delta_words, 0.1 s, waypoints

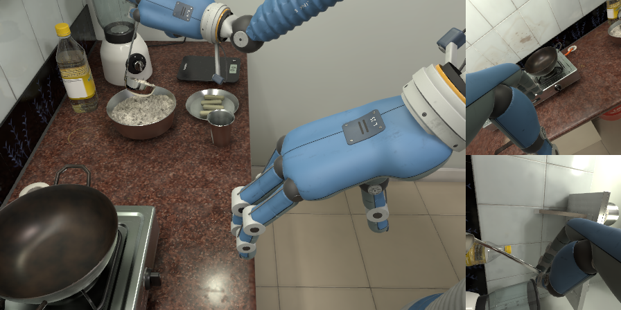R -233 409 971, -54 26 80, -77 -54 -35, 0, tips 26 60 197, 37 83 200, 7 84 198, -22 87 193. L 116 436 332, 0 100 0, 100 0 -1, 154, tips 27 17 196, 37 -167 198, 7 -168 200, -22 -169 194. Camera 749, 0 69 73, 100 -1 0

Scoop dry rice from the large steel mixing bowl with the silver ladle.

R right 14 down 1 near 6 tipaway 0t501521493i499486494m501493496r500498499 L right 0 tipaway 0
